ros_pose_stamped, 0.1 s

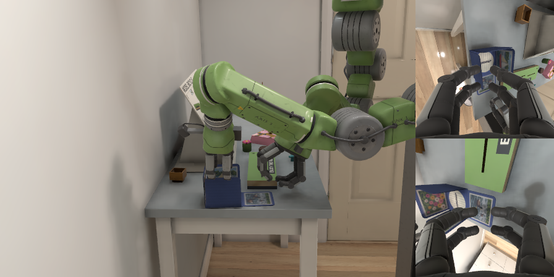R 415 -68 42, 49 -12 -86, -84 21 -50, 20, tips 19 -18 131, 18 18 131, -18 18 131, -18 -18 131. L 558 -52 105, -16 -44 -88, -42 -78 47, 16, tips 18 16 146, 18 -15 146, -18 -15 146, -18 15 146. Base. Camera 880 860 457, -29 -92 -27, -95 32 -5
right_pose: {position: {x: 0.4153, y: -0.0685, z: 0.0421}, orientation: {x: -0.592, y: 0.763, z: -0.206, w: 0.160}}
right_gripper: {position: 0.0200}
right_thumb: {thumb_x: 0.0187, thumb_y: -0.0182, thumb_z: 0.1310}
right_index: {index_x: 0.0184, index_y: 0.0178, index_z: 0.1308}
right_middle: {middle_x: -0.0184, middle_y: 0.0180, middle_z: 0.1308}
right_ring: {ring_x: -0.0184, ring_y: -0.0181, ring_z: 0.1309}
left_pose: {position: {x: 0.5579, y: -0.0523, z: 0.1051}, orientation: {x: 0.943, y: -0.228, z: -0.028, w: 0.240}}
left_gripper: {position: 0.0155}
left_thumb: {thumb_x: 0.0184, thumb_y: 0.0163, thumb_z: 0.1462}
left_index: {index_x: 0.0184, index_y: -0.0152, index_z: 0.1462}
left_middle: {middle_x: -0.0184, middle_y: -0.0148, middle_z: 0.1463}
left_ring: {ring_x: -0.0184, ring_y: 0.0153, ring_z: 0.1461}
base: {forward: 0.0000, left: 0.0000, turn_left: 0.000}

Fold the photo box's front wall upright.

right_pose: {position: {x: 0.4158, y: -0.0682, z: 0.0421}, orientation: {x: -0.592, y: 0.763, z: -0.206, w: 0.160}}
right_gripper: {position: 0.0197}
right_thumb: {thumb_x: 0.0193, thumb_y: -0.0183, thumb_z: 0.1310}
right_index: {index_x: 0.0184, index_y: 0.0175, index_z: 0.1300}
right_middle: {middle_x: -0.0184, middle_y: 0.0173, middle_z: 0.1312}
right_ring: {ring_x: -0.0184, ring_y: -0.0180, ring_z: 0.1305}
left_pose: {position: {x: 0.5555, y: -0.0529, z: 0.1056}, orientation: {x: 0.960, y: -0.220, z: -0.012, w: 0.175}}
left_gripper: {position: 0.0194}
left_thumb: {thumb_x: 0.0184, thumb_y: 0.0180, thumb_z: 0.1464}
left_index: {index_x: 0.0184, index_y: -0.0180, index_z: 0.1467}
left_middle: {middle_x: -0.0184, middle_y: -0.0173, middle_z: 0.1467}
left_ring: {ring_x: -0.0184, ring_y: 0.0176, ring_z: 0.1464}
base: {forward: 0.0002, left: -0.0001, turn_left: 0.000}
